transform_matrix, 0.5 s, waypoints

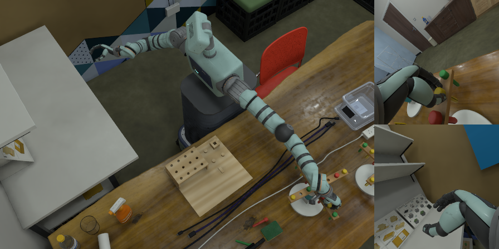R 525 -427 350, 97 -4 -23, 0 -99 15, 42, tips 13 12 104, 18 67 105, 3 67 105. L 70 909 199, 0 5 -100, 53 -85 -4, 13, tips 12 -27 104, 18 -51 105, 3 -54 105. Base. Camera 849 931 1809, -28 -41 -87, -80 60 -3
right matrix: 0.231 -0.005 0.973 0.525 0.148 -0.988 -0.040 -0.427 0.962 0.154 -0.228 0.350; gripper: 0.042; thumb: 0.013 0.012 0.104; index: 0.018 0.067 0.105; middle: 0.003 0.067 0.105
left matrix: 0.847 0.532 -0.003 0.070 0.531 -0.846 0.049 0.909 0.024 -0.043 -0.999 0.199; gripper: 0.013; thumb: 0.012 -0.027 0.104; index: 0.018 -0.051 0.105; middle: 0.003 -0.054 0.105
base: 0.000 0.000 0.000

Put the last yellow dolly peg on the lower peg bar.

right matrix: 0.231 -0.005 0.973 0.525 0.148 -0.988 -0.040 -0.427 0.962 0.153 -0.228 0.350; index: 0.017 0.066 0.105
left matrix: 0.847 0.532 -0.003 0.070 0.531 -0.846 0.048 0.910 0.023 -0.042 -0.999 0.199; gripper: 0.018; thumb: 0.012 -0.024 0.104; index: 0.018 -0.055 0.105; middle: 0.003 -0.056 0.105
